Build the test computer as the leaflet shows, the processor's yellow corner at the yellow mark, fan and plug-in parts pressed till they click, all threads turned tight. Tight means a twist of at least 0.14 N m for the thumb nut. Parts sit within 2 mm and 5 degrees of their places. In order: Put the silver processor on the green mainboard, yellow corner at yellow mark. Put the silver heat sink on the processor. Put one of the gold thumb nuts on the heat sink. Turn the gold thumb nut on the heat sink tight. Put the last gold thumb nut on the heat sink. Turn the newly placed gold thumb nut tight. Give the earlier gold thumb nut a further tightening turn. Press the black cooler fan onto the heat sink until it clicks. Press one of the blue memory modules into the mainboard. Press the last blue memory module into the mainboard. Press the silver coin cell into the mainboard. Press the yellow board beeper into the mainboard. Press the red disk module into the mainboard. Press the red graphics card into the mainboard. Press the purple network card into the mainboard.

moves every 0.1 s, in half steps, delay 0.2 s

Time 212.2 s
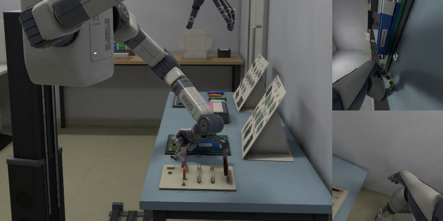C513 R531522614500600500596500472096t515488623i521606624m504606625r487607622l472604602e490488540 L510653724433574503500503400011t514471624i515436625m506455571r490459563l479461558e498568746

L500462500m500500502e516466516
L502458500r500501501e517462518
L500474500m500501501
Lm500501501r500501501
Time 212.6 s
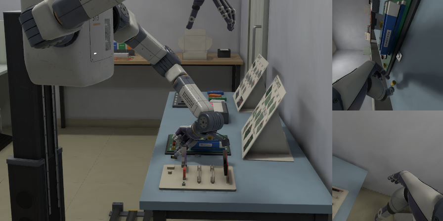C513 R532522614500600500596500472096t515488623i521606624m504606625r487607622l472604602e490488540 L510648724433574503500504400014t515473624i516434625m506455573r490459565l479461559e499565747

hold
L500500500
L500496500
L500478500e507482507
L502458500e512464515
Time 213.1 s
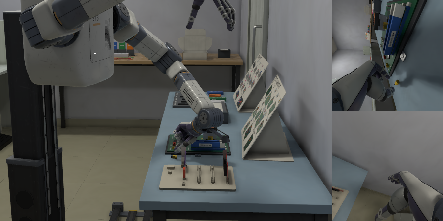C513 R531522614500600500596500472096t515488623i521606624m504606625r487607622l472604602e490488540 L510646724433574503500504400013t515473624i516434625m506456574r490460566l479461559e500562748

L502438500e517448520
L500436498e515446520
L498456500e510464513
L500480500
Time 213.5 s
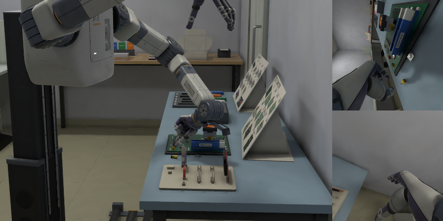C513 R531522614500600500596500472096t515488623i521606624m504606625r487607622l472604602e490488540 L510638724433574503500503400013t515473624i516434625m506456574r490460566l479461559e502557750

hold
hold
hold
hold
